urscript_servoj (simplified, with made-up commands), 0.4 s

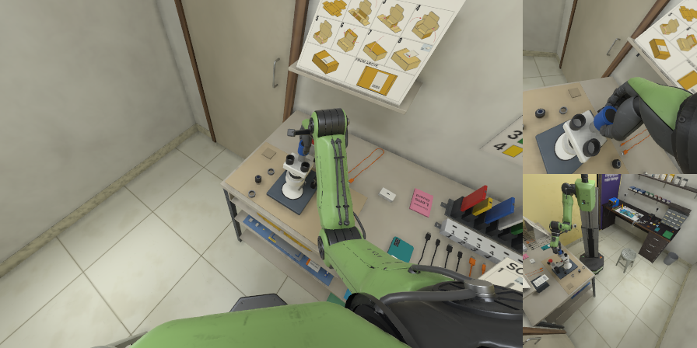R joints 26 6 104 -92 9, 591 -205 297, 2 -1 -100, 99 -17 2, 32, tips 15 23 124, 23 70 125, 6 70 125, -10 42 56. Torso joints 917. Base. Camera 122 -8 822, 57 -6 -82, -11 -99 0
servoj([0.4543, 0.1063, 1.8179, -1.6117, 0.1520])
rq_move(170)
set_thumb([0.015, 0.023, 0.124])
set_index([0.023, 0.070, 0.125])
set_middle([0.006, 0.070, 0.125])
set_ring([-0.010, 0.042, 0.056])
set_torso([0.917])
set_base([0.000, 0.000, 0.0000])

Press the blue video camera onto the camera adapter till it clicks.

servoj([0.4455, 0.1065, 1.8118, -1.5968, 0.1531])
rq_move(210)
set_thumb([0.018, 0.057, 0.112])
set_index([0.022, 0.052, 0.119])
set_middle([0.006, 0.054, 0.118])
set_ring([-0.010, 0.042, 0.057])
set_base([0.000, 0.000, -0.0003])
